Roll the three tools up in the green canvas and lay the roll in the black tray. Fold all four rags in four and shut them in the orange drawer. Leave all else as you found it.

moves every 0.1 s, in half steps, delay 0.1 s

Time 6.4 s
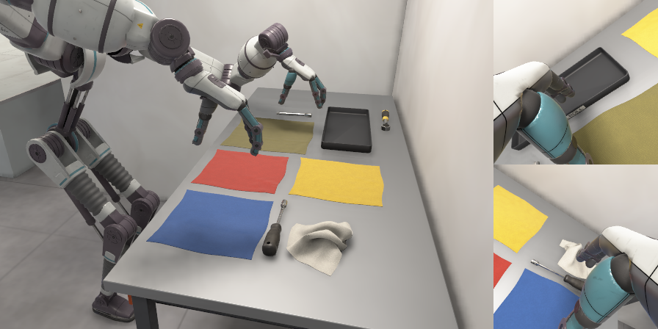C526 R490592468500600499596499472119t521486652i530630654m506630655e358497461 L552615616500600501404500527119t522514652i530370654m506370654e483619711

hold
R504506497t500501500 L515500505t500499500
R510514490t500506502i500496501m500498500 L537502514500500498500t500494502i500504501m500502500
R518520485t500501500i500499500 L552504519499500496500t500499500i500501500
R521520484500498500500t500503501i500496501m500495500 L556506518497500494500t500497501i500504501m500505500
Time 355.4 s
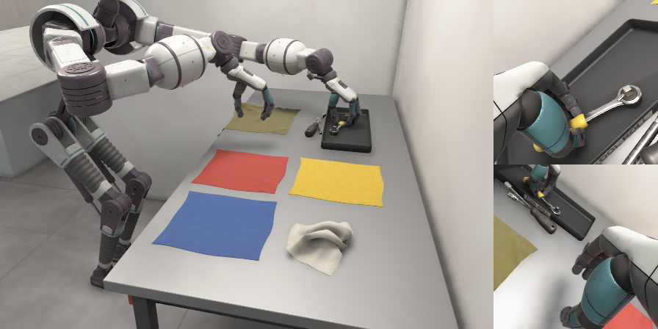C526 R507615583500600500599500487059t521518653i529598655m506599654e399572505 L595640629500600499412500547018t522458651i530421653m506418653e486585717

hold
hold
L500502500
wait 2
L498492500
L496482501500498500500
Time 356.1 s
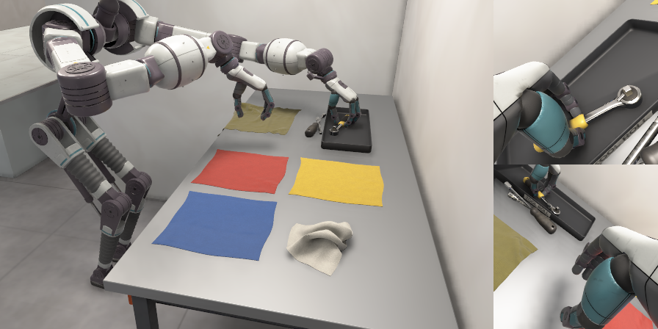C526 R507615583500600500599500487059t521518653i529598655m506599654e399572505 L595640629500600499412500547017t522458651i529422653m506419654e486585717

L496472503
L496468503500498500500
L496468503500498500500
L496470501
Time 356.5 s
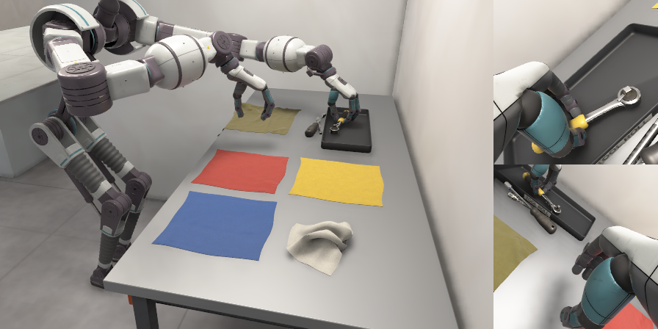C526 R507615583500600500599500487059t521518653i529598655m506599654e399572505 L595636630500600500411500546017t523458651i529422653m506420654e487584719

L496472501500498502500
L496472503
L496470501498498500500
L496470503498498500500e502482510
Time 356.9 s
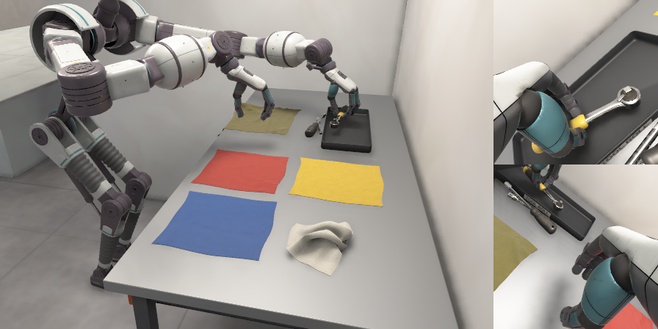C526 R507615583500600500599500487059t521518653i529598655m506599654e399572505 L594630630500600500410500545017t523458651i529422653m506420654e487581719

L496472503
L496472501500498500500
L496474501500496500500t503473489i501520493m500508497
L498474500
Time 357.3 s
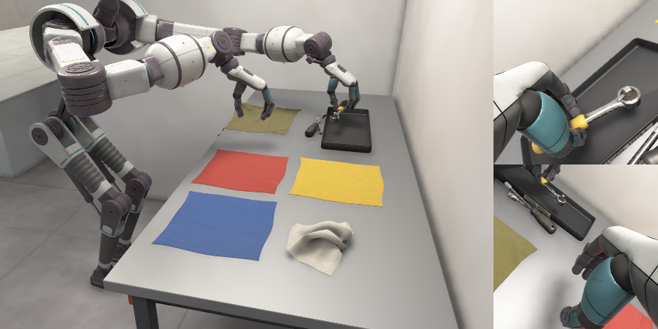C526 R507615583500600500599500487059t521518653i529598655m506599654e399572505 L593624630500600500410500543017t523458651i529422653m506420654e487578721

L498482500
L498492500
hold
hold
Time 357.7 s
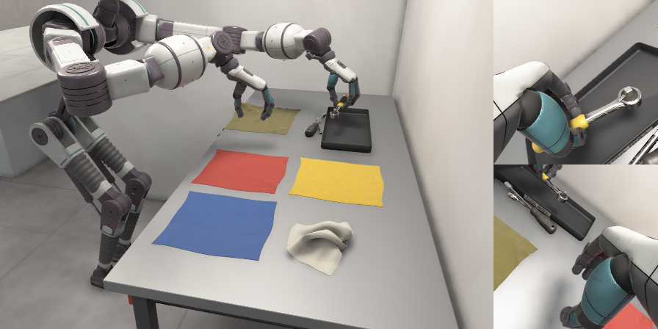C526 R507615583500600500599500487059t521518653i529598655m506599654e399572505 L593621630500600500409500542017t523458651i530422654m506420654e488577721

hold
hold
L498496500
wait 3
R515500495 L467498510498498500500
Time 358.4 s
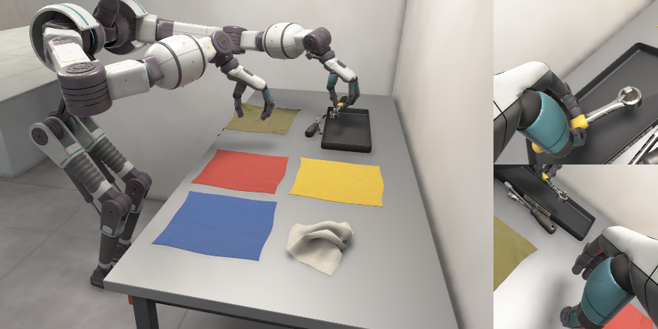C526 R507615583500600500599500487059t521518653i529598655m506599654e399572505 L593621630500600500409500542017t523458651i530422654m506420654e488577722

R533500492500502500500 L437498522
R539498491500504500500 L422498531e487512586
R539498491498504500500 L422500531498498502500e486506578
R539500489 L424500528
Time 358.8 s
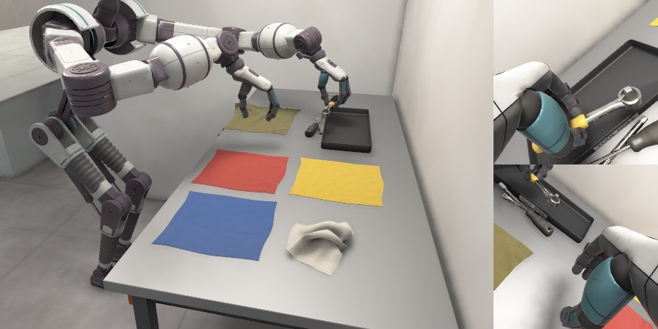C526 R512615582500600500599500485059t521518653i529598655m506598654e402572506 L583621634501600500409501541017t523458651i530422654m506420654e486579733

R539500489500504500500 L427502526501498504500m500508498
R537500489 L429502523500498502500
R535500492500504498500 L431502523500496502500
R535500492e518496511 L431502525e484502548
